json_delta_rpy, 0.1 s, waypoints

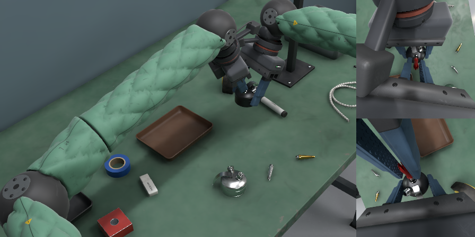R 969 -34 99, -19 40 -90, 90 43 0, 59. L 954 -13 149, 25 -34 -91, -96 -23 -18, 20. Camera 41 231 863, 75 -7 -66, -14 -99 -6

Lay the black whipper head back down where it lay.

{"right": {"position": {"x": -0.3, "y": 0.7, "z": 0.6}, "rotation": {"roll": -0.1, "pitch": 0.0, "yaw": 0.2}, "grip": 0.48}, "left": {"position": {"x": -0.3, "y": -0.5, "z": -1.8}, "rotation": {"roll": 2.0, "pitch": -2.1, "yaw": -5.5}}}
